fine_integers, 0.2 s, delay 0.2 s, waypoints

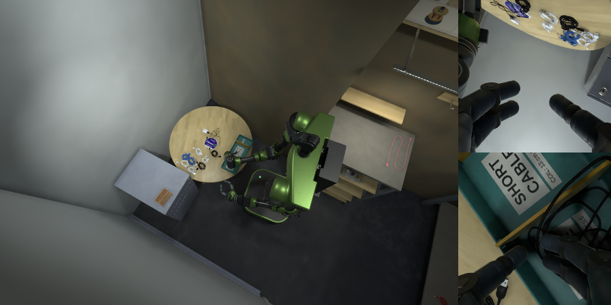R 478 -109 59, -3 -31 -95, -79 59 -17, 14, tips 0 -16 146, 12 15 146, -12 15 146. L 422 174 198, 81 -55 -18, 48 81 -34, 30, tips 0 24 146, 12 -23 146, -12 -23 147. Base. Camera 245 548 1984, 13 -34 -93, -93 -38 1
47798,-10941,5939,12845,-26500,4042,1396,0,-1629,14586,1152,1461,14645,-1152,1493,14606,42156,17377,19835,2203,17853,-6897,3022,0,2402,14565,1151,-2330,14636,-1151,-2329,14668,0,0,0

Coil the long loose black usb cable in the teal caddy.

47809,-11026,5715,12856,-26515,4041,1432,0,-1623,14589,1151,1424,14603,-1152,1546,14580,42177,17446,19814,2206,17855,-6889,3016,0,2419,14569,1152,-2385,14645,-1151,-2328,14674,14,-43,-6
